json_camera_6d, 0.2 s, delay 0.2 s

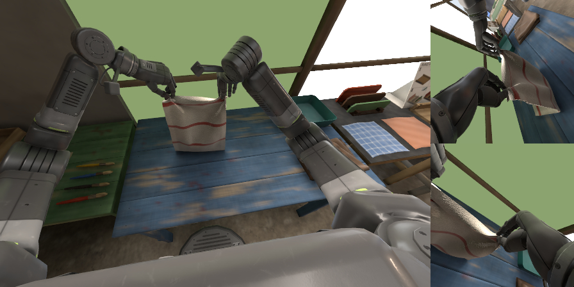R 27 -182 553, -2 49 87, -14 -86 49, 0, tips 16 43 123, 22 55 127, 3 56 126, -13 47 122, -28 49 109. L -171 -171 520, -1 30 95, -97 24 -9, 0, tips 20 -47 122, 19 -62 127, 4 -49 122, -12 -50 122, -28 -52 109. Base. Head -8 52. Camera 1478, 0 -61 -79
{"right": {"position": [0.027, -0.182, 0.553], "rotation": [-0.990, 0.112, -0.082, -0.138, -0.862, 0.487], "gripper": 0.000, "thumb": [0.016, 0.043, 0.123], "index": [0.022, 0.055, 0.127], "middle": [0.003, 0.056, 0.126], "ring": [-0.013, 0.047, 0.122], "little": [-0.028, 0.049, 0.109]}, "left": {"position": [-0.171, -0.171, 0.520], "rotation": [0.258, 0.921, -0.291, -0.966, 0.243, -0.087], "gripper": 0.000, "thumb": [0.020, -0.047, 0.122], "index": [0.019, -0.062, 0.127], "middle": [0.004, -0.049, 0.122], "ring": [-0.012, -0.050, 0.122], "little": [-0.028, -0.052, 0.109]}, "base": [0.000, 0.000, 0.000], "head": [-0.139, 0.908]}

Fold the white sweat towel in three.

{"right": {"position": [0.029, -0.159, 0.554], "rotation": [-0.992, 0.101, -0.075, -0.125, -0.857, 0.500], "gripper": 0.000, "thumb": [0.021, 0.077, 0.102], "index": [0.019, 0.029, 0.114], "middle": [0.005, 0.042, 0.119], "ring": [-0.013, 0.047, 0.122], "little": [-0.027, 0.049, 0.109]}, "left": {"position": [-0.171, -0.151, 0.523], "rotation": [0.249, 0.911, -0.329, -0.968, 0.231, -0.094], "gripper": 0.000, "thumb": [0.021, -0.078, 0.102], "index": [0.020, -0.034, 0.115], "middle": [0.005, -0.045, 0.120], "ring": [-0.012, -0.050, 0.122], "little": [-0.028, -0.052, 0.109]}, "base": [0.000, 0.000, 0.000], "head": [-0.141, 0.908]}
